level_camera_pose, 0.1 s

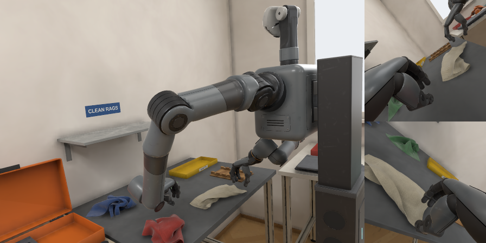R 232 443 1092, -7 99 10, -63 -12 76, 42, tips 17 18 123, 26 76 124, 6 77 124, -15 77 121. L -70 444 969, 22 88 43, -39 48 -78, 19, tips 16 -29 123, 25 -65 124, 6 -65 124, -14 -66 121. Base. Camera 502, -1 13 99, 100 8 0
R558611523493599510437488576042t500500500i500500500m500500500r500500500 L482611492522588543461548422019t500500500i500500500m500500500r500500500 B500500500

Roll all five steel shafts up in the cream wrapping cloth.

R558611524492599512437486576044t500499500m500499500r500500499 L482611492522588543461548422020
